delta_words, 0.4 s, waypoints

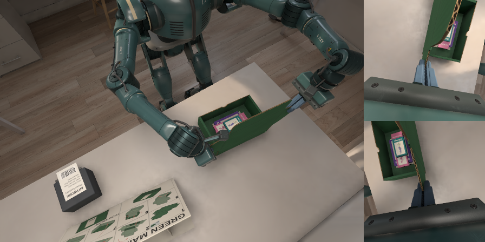R 75 666 205, 40 90 19, 42 0 -91, 3. L 360 636 340, -31 94 -15, -43 0 90, 3. Base. Camera 836, -2 91 42, 100 2 0

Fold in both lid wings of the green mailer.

R left 4 away 12 tipnear 1 cw 12 tipright 1 close 2 L left 5 down 1 away 8 tipnear 1 ccw 12 close 3 B500500500
